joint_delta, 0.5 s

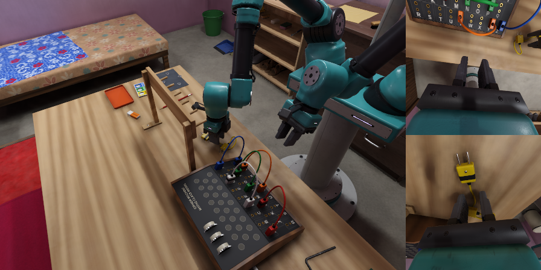R joints -9 51 105 -39 32 -68, 639 -158 30, 0 0 -100, -93 -36 0, 26. L joints -15 34 132 -105 22 106, 568 73 162, 41 -6 -91, -12 -99 1, 24. Camera 1038 347 689, -39 -59 -71, -80 60 -5

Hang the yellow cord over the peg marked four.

R508519501474482520500
